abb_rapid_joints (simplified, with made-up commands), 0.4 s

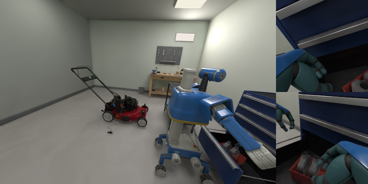R joints 26 61 -57 111 61 -26 40, 466 -106 500, -18 52 -83, 94 35 1, 26, tips 15 27 125, 21 67 125, 4 68 125. L joints 38 63 -68 115 17 -57 107, 536 185 502, 12 -31 -94, -94 -34 -1, 26, tips 15 -26 125, 21 -67 125, 4 -68 125. Torso joints 319. Base. Camera -459 -974 1224, -13 94 -31, 99 16 6
T_ROB_R: MoveAbsJ [26.4,61.2,-57.2,111.2,60.6,-25.6,40.5], v10, fine, tool0;
T_ROB_R: g_MoveTo 25.9;
T_ROB_R: Set_thumb [15.3,26.5,124.6];
T_ROB_R: Set_index [21.0,67.3,124.9];
T_ROB_R: Set_middle [4.0,67.6,125.0];
T_ROB_L: MoveAbsJ [37.8,62.5,-67.6,115.1,16.8,-56.5,107.1], v10, fine, tool0;
T_ROB_L: g_MoveTo 26.0;
T_ROB_L: Set_thumb [15.4,-26.4,124.6];
T_ROB_L: Set_index [20.8,-67.3,125.4];
T_ROB_L: Set_middle [4.0,-67.6,125.4];
Set_torso [319.3];
Set_base [0.0,0.0,0.0];

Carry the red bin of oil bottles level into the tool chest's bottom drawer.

Stop;
